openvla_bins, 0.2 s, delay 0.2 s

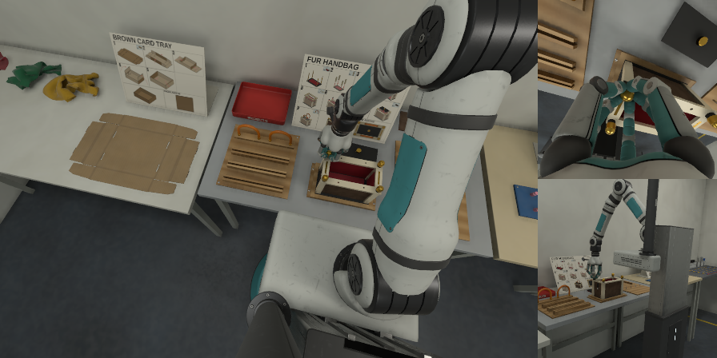R 220 -96 896, -1 39 92, 70 65 -27, 16, tips 0 -16 146, 14 -8 146, 11 11 146, -6 15 146, -15 -3 147. Base. Camera 938, 0 -39 -92

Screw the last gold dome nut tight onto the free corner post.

128 127 128 128 128 128 38 128 124 127 131 126 128 130 131 128 126 131 128 124 126 128 128 128 128
